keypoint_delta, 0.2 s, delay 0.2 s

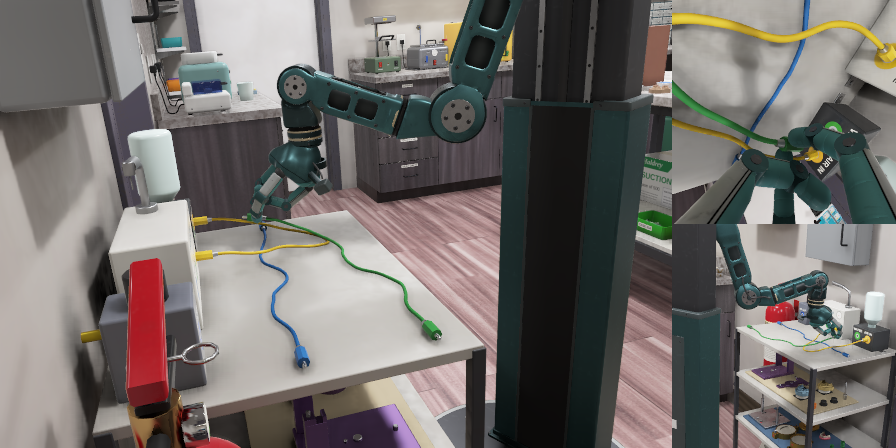R -157 296 921, -62 78 -7, -77 -63 -10, 22, tips 0 29 105, 12 7 148, -12 7 148. Base. Camera 350, -2 33 94, 100 7 0

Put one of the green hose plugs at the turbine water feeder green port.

R437511491522508489542533485t500500500i486492491m514492491 B500500500
